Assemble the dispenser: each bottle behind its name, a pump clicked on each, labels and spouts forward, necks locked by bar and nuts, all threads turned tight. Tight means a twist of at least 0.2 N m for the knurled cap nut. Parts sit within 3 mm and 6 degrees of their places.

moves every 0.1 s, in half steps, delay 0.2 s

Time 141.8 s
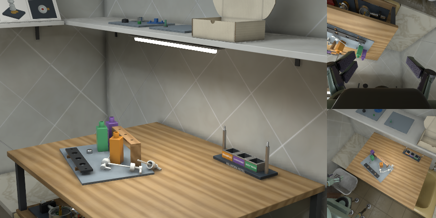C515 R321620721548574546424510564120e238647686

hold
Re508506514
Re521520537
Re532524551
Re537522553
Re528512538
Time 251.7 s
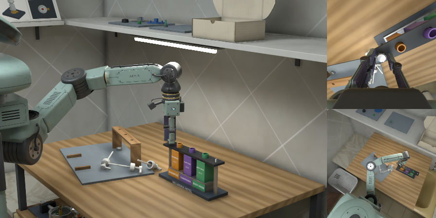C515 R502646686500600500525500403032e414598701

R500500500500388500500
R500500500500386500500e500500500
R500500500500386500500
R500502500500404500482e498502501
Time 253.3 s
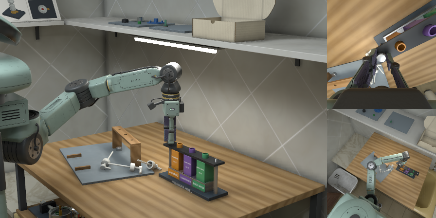C515 R502646686500600500500500400024e417609704

R500500500498612501500e503512503
R502500499498614501500e499492498
R502500499498612501500e497490497
R502500499500612500500
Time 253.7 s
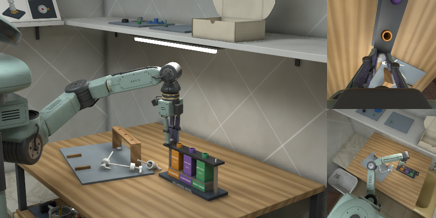C515 R502646687500600500427500431024e417609704

R500500500500612500500e505514502
R502500499500610500500e499492498
R502500499500610500500e499488498
R502500499500612500500
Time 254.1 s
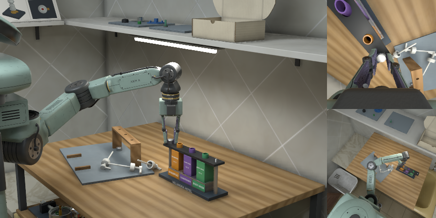C515 R502646687500600500400500507024e417610704

R500500500500612500500e503506501
R500500500500610500500e498486496
R500500500500612500500
R500500500500604500500e503506501
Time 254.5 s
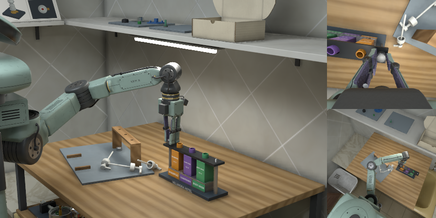C515 R502646687500600500437500578024e417609704

R500500500500568500500
hold
hold
hold
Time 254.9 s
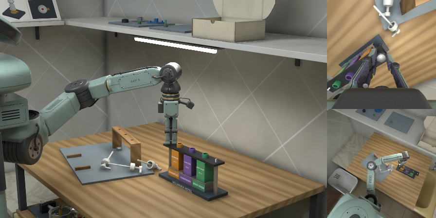C515 R502646687500600500501500600024e417609704

R500500500500454500510
R500500500500408500508e498486496
R500500500500388500500
R500500500500388500500e493474494
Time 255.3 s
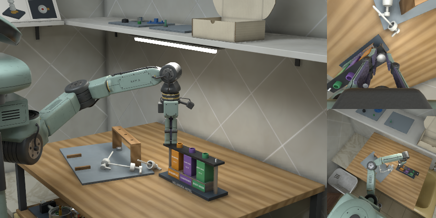C515 R502646687500600500490500600024e417609704

R500500500500388500500
R500498500500386500500e495476494
R500500500500388500500
R500500500500388500500e495478494
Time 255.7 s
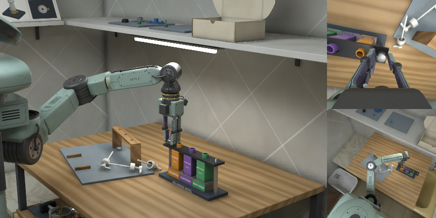C515 R502646687500600500420500560032e415604703

R500500500500386500500e494472492
R500500500500388500500
R500500500500388500500e500500500
R500500500500388500500
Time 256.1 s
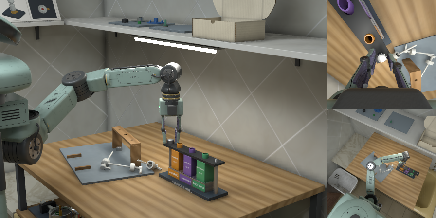C515 R502647687500600500402500481032e414600702

R500500500500386500500
R500500500500386500500e500500500
R500500500500388500500
R500500500500388500500e501506502
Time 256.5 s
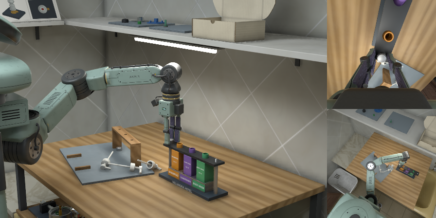C515 R502647687500600500448500415032e414598701

R500498500500386500500
R500500500500384500500
R500500500500386500500e501502502
R500500500500388500500
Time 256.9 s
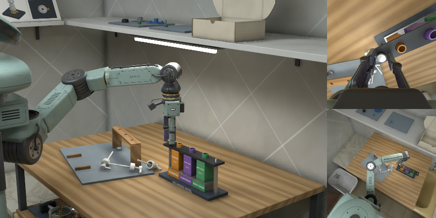C515 R502646687500600500527500404032e414599701

R500502500500386500500e499504503
R500500500500386500500
R500500500500386500500
R500500500500402500482e501506502
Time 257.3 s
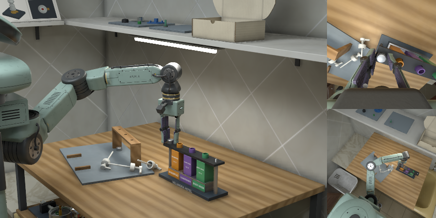C515 R502646687500600500589500455032e414599701

R500500500500476500500
R500500500500560500500
R500500500500600500500
R500500500500610500500
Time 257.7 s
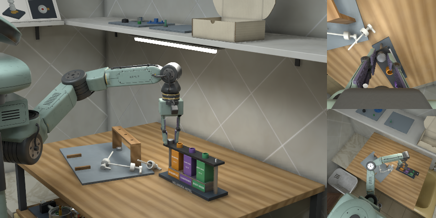C515 R502647687500600500599500510026e415600702

R500500500500610500500e505522506
R500500500500610500500
R500500500500610500500e504516505
R500500500500610500500
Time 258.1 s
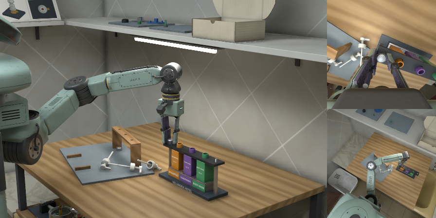C515 R502647687500600500579500439024e416606704

R500500500500608500500e503508501
R500500500498608501500e497490497
R500500500498610501500e497492499
R500500500500610500500
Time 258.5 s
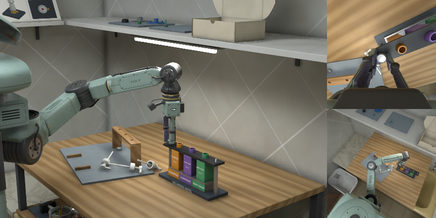C515 R502647687500600500511500401024e417609704

R500500500500608500500e501508502
R500500500498610501500e497490497
R500500500498612501500
R500500500500608500500e501506502
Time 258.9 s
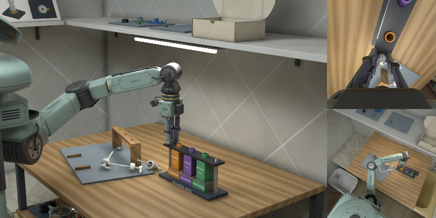C515 R502647686500600500436500423024e417609704

R500500500500606500500e503504501
R500500500500608500500e499490498
R500500500500610500500e499494498
R500500500500606500500
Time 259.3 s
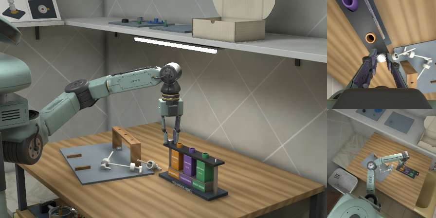C515 R502647687500600500400500492024e417609704

R502500499500584500500
R500500500500556500500e503506501
R500500500500534500500
R500500500500522500500
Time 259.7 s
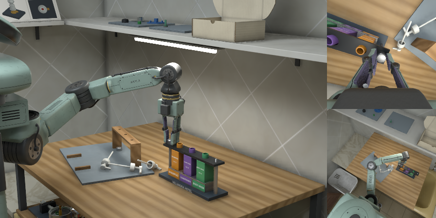C515 R502647687500600500419500559024e417610704

R499500498
R499500498500506500500
hold
hold
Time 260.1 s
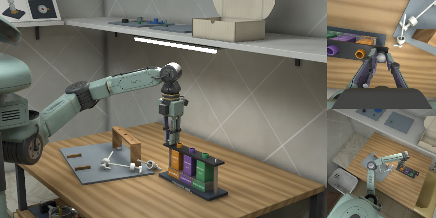C515 R502647687500600500430500572024e417610704

R499500498498548501500e495482498
R499500498498592501500e497484497
R500500500500598500500
R500500500500584500500
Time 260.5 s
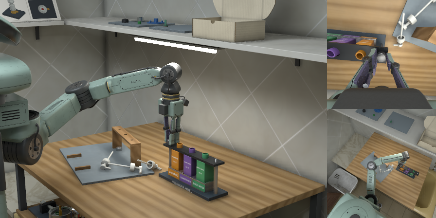C515 R502647687500600500440500580024e417609704

R499500498500558500500e503508501
R502500499500532500500
R500500500500516500500
hold
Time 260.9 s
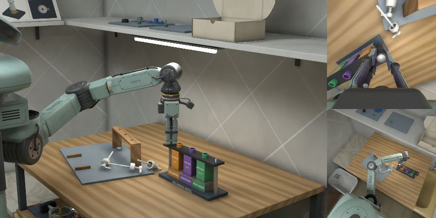C515 R502647687500600500494500600024e417610704

hold
R500500500500502500510
R500500500500502500508
hold
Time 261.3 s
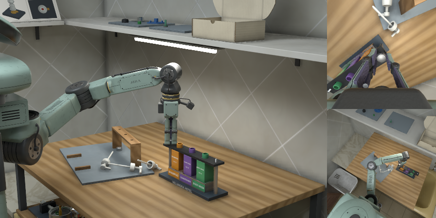C515 R502647687500600500500500600024e417610704

hold
R500498500
R500488500
R497476497500496500500
